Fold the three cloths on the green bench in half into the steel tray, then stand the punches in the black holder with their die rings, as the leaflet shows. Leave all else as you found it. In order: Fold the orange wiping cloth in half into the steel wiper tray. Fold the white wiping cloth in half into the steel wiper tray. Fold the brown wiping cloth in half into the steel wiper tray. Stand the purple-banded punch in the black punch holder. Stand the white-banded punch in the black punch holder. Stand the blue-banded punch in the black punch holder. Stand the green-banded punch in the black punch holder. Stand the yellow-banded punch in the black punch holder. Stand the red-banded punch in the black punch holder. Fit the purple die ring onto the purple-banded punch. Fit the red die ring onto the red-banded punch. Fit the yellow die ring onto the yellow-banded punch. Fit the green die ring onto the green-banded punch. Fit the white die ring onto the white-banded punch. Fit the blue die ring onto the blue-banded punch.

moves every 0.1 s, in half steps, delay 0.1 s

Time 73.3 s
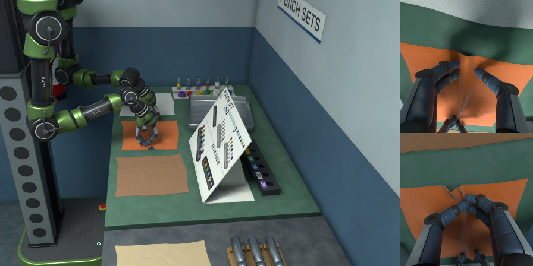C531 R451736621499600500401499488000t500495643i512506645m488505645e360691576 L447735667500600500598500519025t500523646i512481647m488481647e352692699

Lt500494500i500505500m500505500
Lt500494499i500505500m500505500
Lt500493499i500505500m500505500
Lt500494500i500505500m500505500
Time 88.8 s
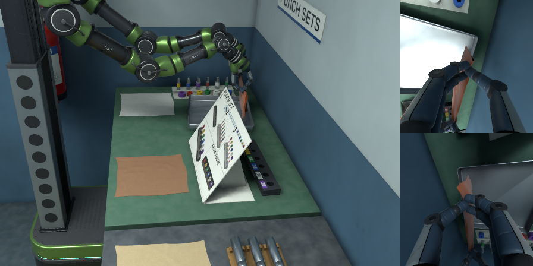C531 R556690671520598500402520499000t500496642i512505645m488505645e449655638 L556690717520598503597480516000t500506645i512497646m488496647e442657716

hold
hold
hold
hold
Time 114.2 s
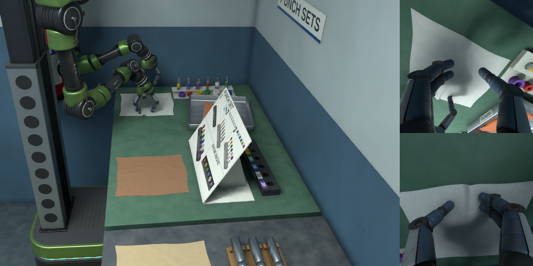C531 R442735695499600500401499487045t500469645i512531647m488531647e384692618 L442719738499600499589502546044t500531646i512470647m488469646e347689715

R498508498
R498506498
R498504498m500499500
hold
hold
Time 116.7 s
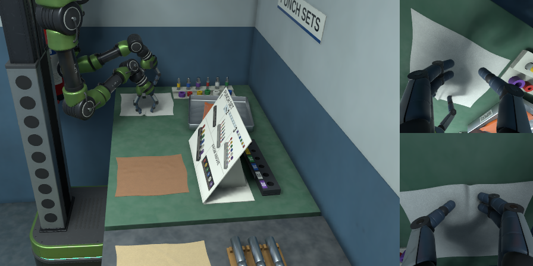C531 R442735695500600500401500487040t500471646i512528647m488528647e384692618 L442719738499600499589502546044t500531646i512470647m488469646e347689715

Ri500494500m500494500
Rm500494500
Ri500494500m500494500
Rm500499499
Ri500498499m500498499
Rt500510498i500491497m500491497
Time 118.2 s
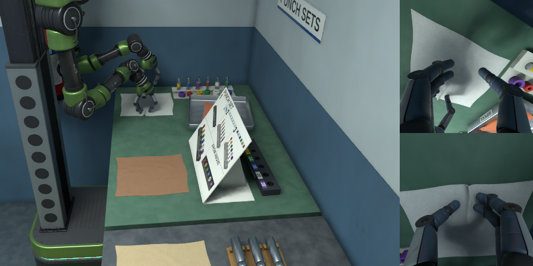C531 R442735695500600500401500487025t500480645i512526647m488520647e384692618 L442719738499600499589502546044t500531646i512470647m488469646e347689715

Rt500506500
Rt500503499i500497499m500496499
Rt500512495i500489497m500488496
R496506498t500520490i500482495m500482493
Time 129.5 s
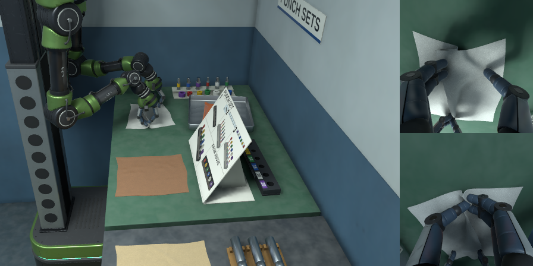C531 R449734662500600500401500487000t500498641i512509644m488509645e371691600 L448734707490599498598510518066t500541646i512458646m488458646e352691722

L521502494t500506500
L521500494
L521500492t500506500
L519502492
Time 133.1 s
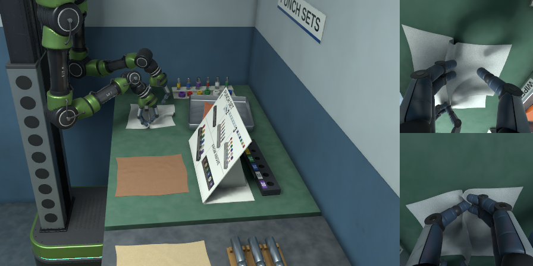C531 R449734662500600500401500487000t500498641i512509644m488509645e371691600 L455727705496600499599504512036t500528645i512475646m488475646e359692721

L463500509500508496500t500497500i500502500m500502500
L465504507500510496500t500502501i500498500m500498501
L471508505500508496500i500496501m500496501
L482512502500506496500
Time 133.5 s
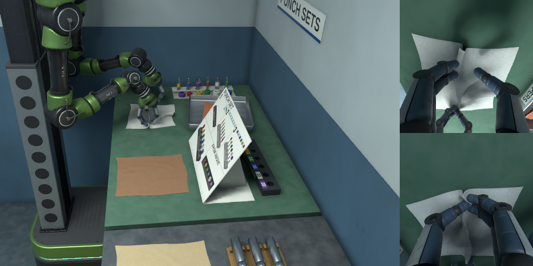C531 R449734662500600500401500487000t500498641i512509644m488509645e371691600 L449727706499600500600501507029t500524645i512477646m488477646e351690723

L490516501500504498500
L496520500
L498520500
L498520500
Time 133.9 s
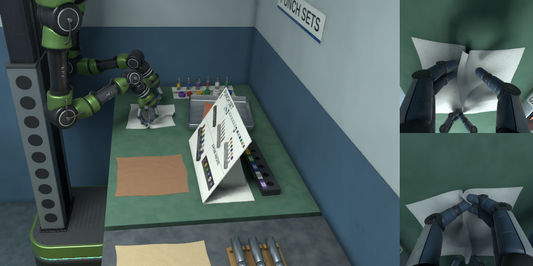C531 R449734662500600500401500487000t500498641i512509644m488509645e371691600 L448730707500600500600500504032t500525645i512476646m488476646e347689724

L498518500
hold
hold
hold
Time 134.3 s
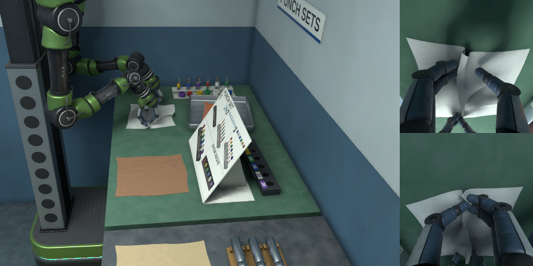C531 R449734662500600500401500487000t500498641i512509644m488509645e371691600 L448733707500600500600500504032t500525645i512476646m488476646e347689724

hold
L498500500
L498506500
L498510500
L498516500
L498516500
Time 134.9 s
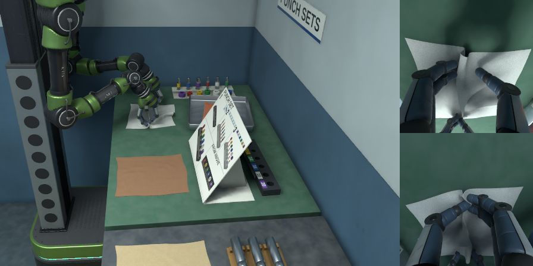C531 R449734662500600500401500487000t500498641i512509644m488509645e371691600 L448733707500600500600500504032t500525645i512476646m488476646e347689724

L498514500
L498510498
L498510500
L498508500
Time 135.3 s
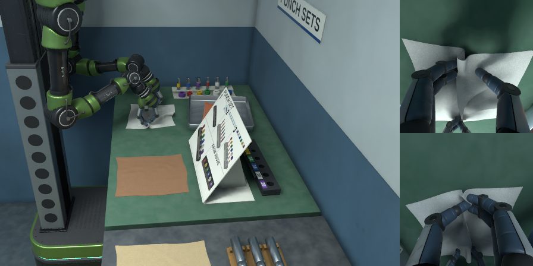C531 R449734662500600500401500487000t500498641i512509644m488509645e371691600 L448735707500600500600500504032t500525645i512476646m488476646e346689724

L500506500t500501501
L500504500i500499501m500500501
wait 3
L498504498
Lt500502500
hold
hold
Li500499500
hold
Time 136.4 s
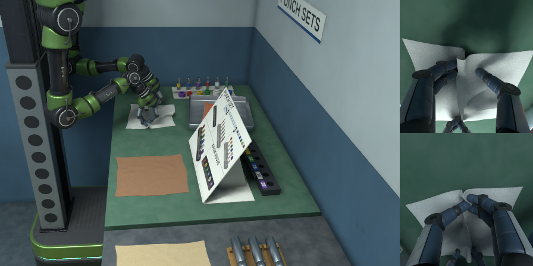C531 R449734662500600500401500487000t500498641i512509644m488509645e371691600 L448735707500600500600500504032t500525645i512476647m488476647e346689724

Lt500502501
hold
hold
L498504500500500498500
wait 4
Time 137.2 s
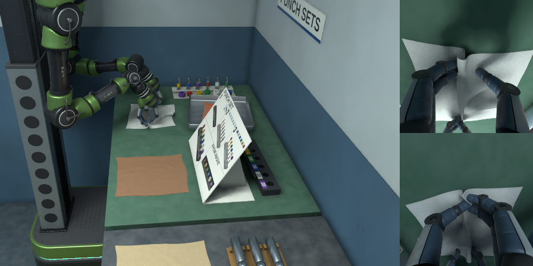C531 R449734662500600500401500487000t500498641i512509644m488509645e371691600 L448735707501600500600499504033t500525646i512476646m488476646e346689724

hold
Lm500499500
Lt500502500i500498500
hold
hold
hold
Lm500499501
L500504498500500498500
hold
Lt500502500i500499501
hold
hold
L498504500t500499500
Lt500498500
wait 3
Lm500499501
Lt500495500i500504500m500504500
Li500505500m500505500
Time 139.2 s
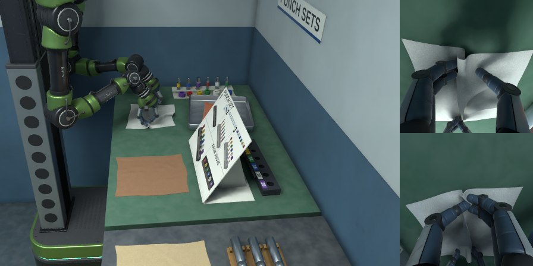C531 R449734662500600500401500487000t500498641i512509644m488509645e371691600 L448735707501600500600499504033t500526645i512476647m488476646e346689724

Lt500495500
Lt500495500i500505500m500505500
Lt500495500i500505500m500505500
Lt500495500i500506500m500505500
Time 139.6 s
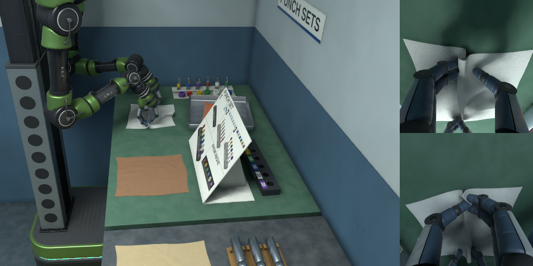C531 R448734662500600500401500487000t500498641i512509644m488509645e371691600 L447735707501600500600499504024t500519645i512478647m488478647e345689724

Lt500495500i500501500m500501500
Lt500495500
Lt500495500
Lt500495500
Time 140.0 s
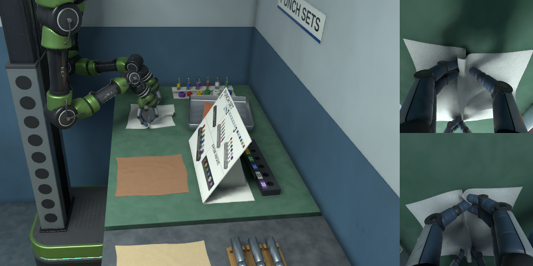C531 R448734662500600500401500487000t500498641i512509644m488509645e371691600 L447735707501600500600499504018t500513645i512478647m488478647e346689724

Lt500495500
Lt500495500
Lt500495500
Lt500495500
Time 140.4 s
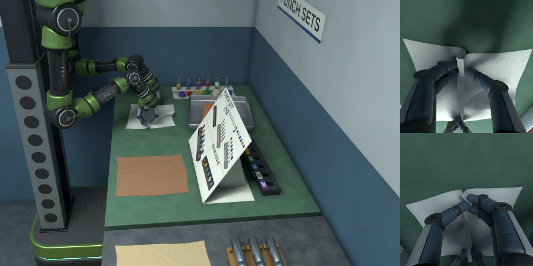C531 R448734662500600500401500487000t500498641i512509644m488509645e371691600 L447735707501600500600499504012t500507646i512477647m488478647e346689724

hold
Lt500491495i500510497m500509497
Lt500484490i500517495m500517495
Lt500481487i500521493m500520493
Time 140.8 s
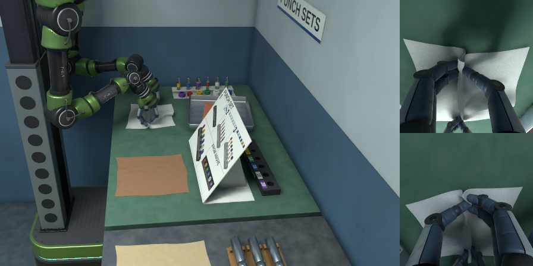C531 R449734662500600500401500487000t500498641i512509644m488509645e371691600 L447735707501600500600499504001t500499643i512480646m488481646e346689724

Lt500486491
hold
hold
hold
hold
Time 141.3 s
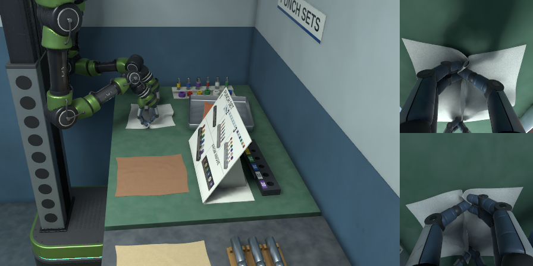C531 R449734662500600500401500487000t500498641i512509644m488509645e371691600 L448735707501600500600499504000t500497641i512484645m488485645e345689724

hold
R500494500 L502494500
R502486500 L502486500500498500500
R504480500 L504478500
R504476500 L504472500500496502500
R506474501 L504470500
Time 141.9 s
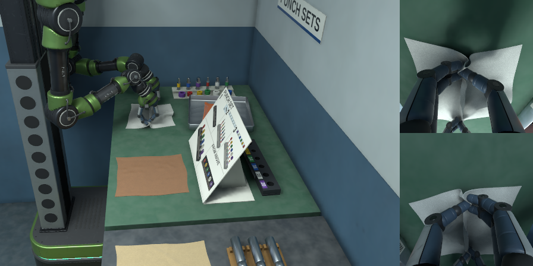C531 R449732662500600500401500487000t500498641i512509644m488509645e371691600 L448733707501600500600499505000t500497641i512485645m488485645e346689724

R506472499 L504468500500496502500
R506470499 L504466500
R508466499 L506464501500496500500
R510464499 L508460501500496500500
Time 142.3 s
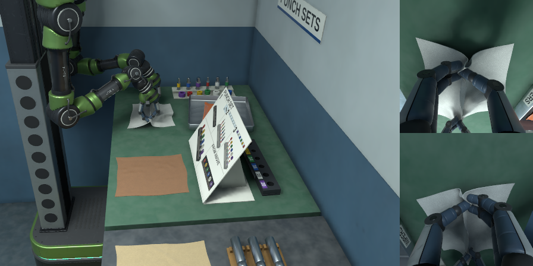C531 R450728662500600500401500487000t500498641i512509644m488509645e372692602 L449728707500600500600500507000t500497641i512485645m488485645e348690723

R510462499 L510458501500494500500
R512460499500502500500 L510458501
R512458499 L512458499500494500500
R514458499 L512456499500494500500
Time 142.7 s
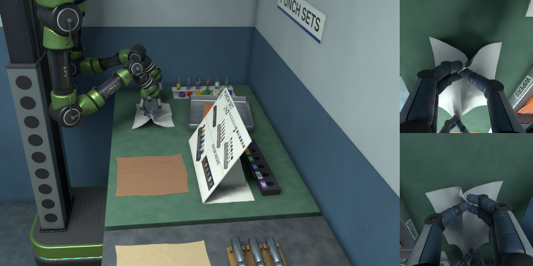C531 R452722662500600500401500488000t500498641i512509644m488509645e374692604 L451722707500600500600500510000t500497641i512485645m488485645e352690723

R514456499500502500500 L512456499500494500500
R516456498 L514454499500494500500
R516454498500502500500 L516456500500494500500
R518454498500502500500 L516456498500494500500
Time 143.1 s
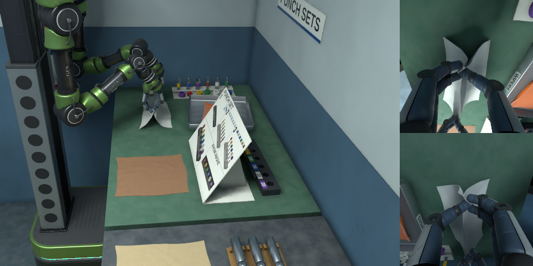C531 R455715662500600500401500489000t500498641i512509644m488509645e377692607 L453715707500600500599500513000t500497641i512485645m488485645e356691722

R518454498 L518456498500494500500
R518456498500502500500 L518456498500494500500
R518456498 L518456500500494500500
R518458500500502498500 L518458500
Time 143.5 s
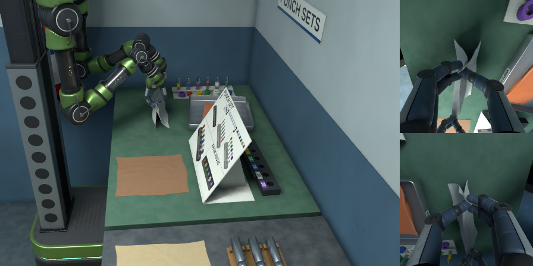C531 R458708662500600500400500490000t500498641i512509644m488509645e382692611 L456708707500600500599500516000t500497641i512485645m488485645e363692720

R518458500 L518458500500496498500
R518460500498504496500 L518460500500496498500
R520462500 L518462500500494498500
R520464500 L520464500
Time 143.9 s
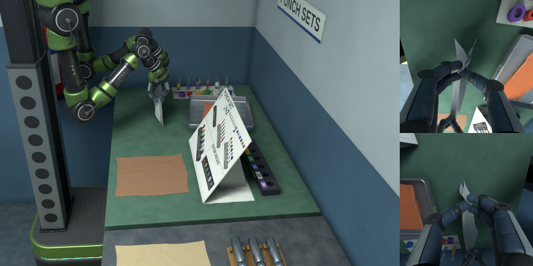C531 R462701662501600500400501491000t500498641i512509644m488509646e386692614 L460701707501600500598499519000t500497641i512485645m488485645e370692719

R518466500500502498500 L520464500500496498500
R518466500 L518466500502496498500
R516468500500502498500 L518468500502496498500
R516470500500502498500 L516470500500496498500
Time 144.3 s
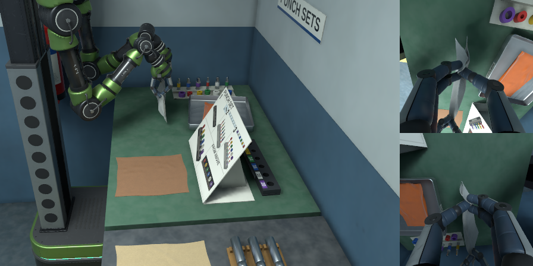C531 R465696662502600500400502493000t500498641i512509644m488509646e391691618 L463696707502600500598498521000t500497641i512485645m488485645e376692717

R516474500500502498500 L516474500500496498500
R514476499 L514476499
R512478499 L512480499500498498500
L506486499
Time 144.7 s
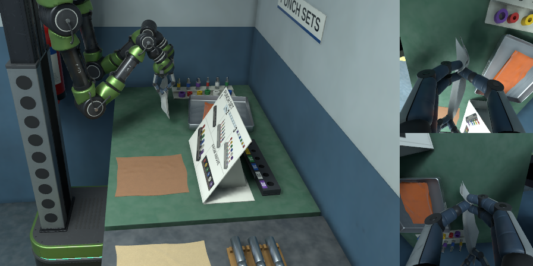C531 R468692662503600500400503493000t500498641i512509644m488509646e394690620 L466692707503600500597497523000t500497641i512485645m488485645e381691716

hold
R500496500
hold
hold
L500498500
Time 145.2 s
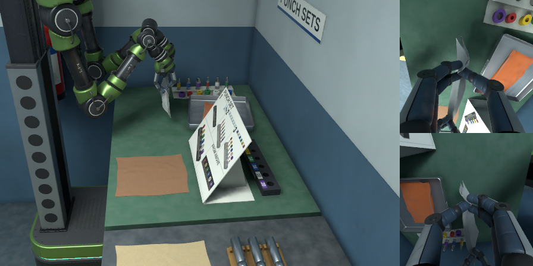C531 R469690662503600500400503494000t500498641i512509644m488509646e396690621 L467690707503600500597497523000t500497641i512485645m488485645e383691716

hold
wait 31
R500498500 L500498500
R510498503500500498500 L510498503
R522496506 L523496508500500498500
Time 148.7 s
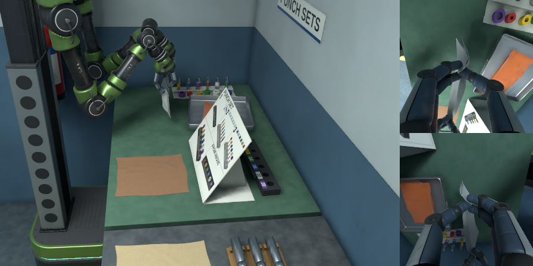C531 R469690662503600500400503494000t500498641i512509644m488509646e396690621 L467690707503600500597497523000t500497641i512485645m488485645e383691716

R533496509500502498500 L535494511
R541494512500502498500 L545494514500502498500
R549492515500502496500 L551492515500502496500
R553492515 L555494515
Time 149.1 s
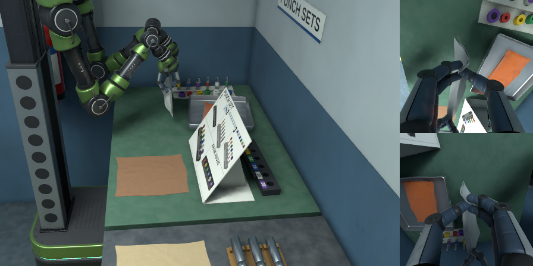C531 R474690663504600500400504494000t500498641i512509644m488509646e399689623 L472690709504600501597496523000t500497641i512485645m488485645e387690716

R557492513500500496500 L559492518502502496500
R559494514500500496500 L563492518502502496500
R565494514501500494500 L567492516502502496500
R567494514501502494500 L571492517501502494500
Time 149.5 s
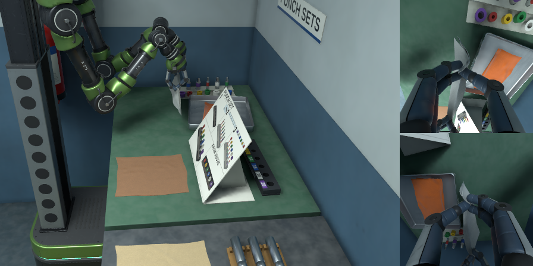C531 R483689666505600500400505495000t500498641i512509644m488509646e406687627 L482689711505600501597494522000t500497641i512485645m488485645e395688716

R571494513501502494500 L575494515
R573494513 L577494515501502494500
R575494511501500494500 L579494514
R577496511501500494500 L579494514503502494500
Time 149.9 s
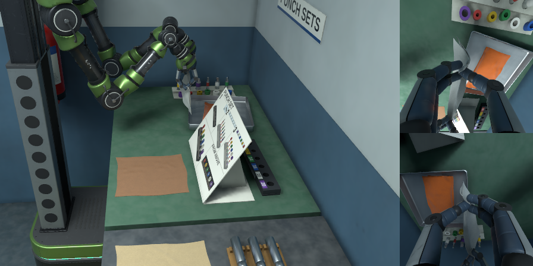C531 R495688668508600500400508495000t500498641i512509644m488509646e413684630 L494688714508600501597492521000t500497641i512485645m488485645e403685716

R579496510501502494500 L579496512503502494500
R579496510501502494500 L581498510501502494500
R580498508501502494500 L582498508501502494500
R582498506501502494500 L584498508501502494500
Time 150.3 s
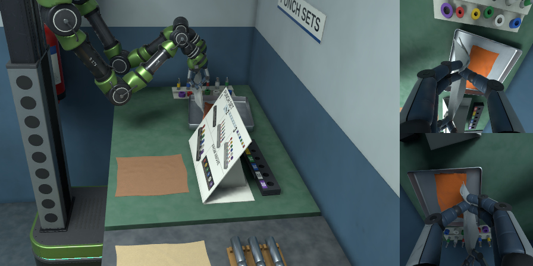C531 R508688670510599500401510496000t500498641i512509644m488509646e421679633 L507688716510599502597490520000t500497641i512485645m488485645e412681716

R582500504501502492500 L582498506501502492500
R582500504 L582500504
R580500504501502492500 L582500502501502492500
R580500502 L580500502
